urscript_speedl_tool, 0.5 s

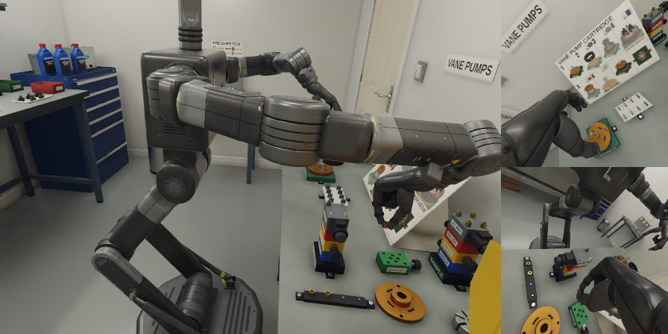R 299 352 525, 1 100 1, -59 0 81, 0, tips 15 37 124, 16 56 126, 7 45 62, -10 43 56, -22 41 51. L 265 283 1035, 0 100 0, -99 0 11, 72, tips 15 -3 125, 23 -90 126, 6 -91 126, -10 -40 66, -22 -39 59. Base. Camera 530, 2 41 91, 100 -4 0

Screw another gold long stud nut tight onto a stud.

speedl(in_tool([0.013, 0.110, -0.037, 0.00, 0.01, -1.85]), a=5) # right
rq_move(255) # right
set_thumb([0.000, 0.000, 0.000]) # right
set_index([0.000, 0.000, 0.000]) # right
set_middle([0.000, 0.000, 0.000]) # right
set_ring([0.000, 0.000, 0.000]) # right
set_little([0.000, 0.000, 0.000]) # right
speedl(in_tool([-0.001, 0.001, 0.000, 0.00, 0.00, 0.00]), a=5) # left
rq_move(62) # left
set_thumb([0.000, 0.000, 0.000]) # left
set_index([0.000, 0.000, 0.000]) # left
set_middle([0.000, 0.000, 0.000]) # left
set_ring([0.000, 0.000, 0.000]) # left
set_little([0.000, 0.000, 0.000]) # left
set_base([0.000, 0.000, 0.000])
